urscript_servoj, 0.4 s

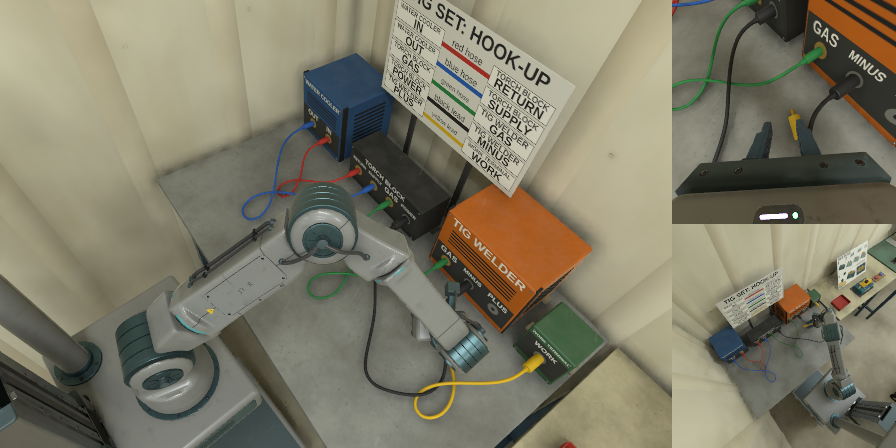R joints 17 47 -34 99 -110 -72 -139, 552 -232 922, 39 51 -77, 79 -61 -1, 34. Torso joints 529. Base. Camera 80 -389 1852, 41 41 -81, 75 -66 5
servoj([0.2885, 0.8141, -0.5886, 1.7233, -1.9146, -1.2518, -2.4205])
rq_move(177)
set_torso([0.529])
set_base([0.000, 0.000, 0.0000])

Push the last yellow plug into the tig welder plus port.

servoj([0.2937, 0.8632, -0.5655, 1.6797, -1.8902, -1.2364, -2.4153])
set_base([0.000, 0.000, -0.0001])
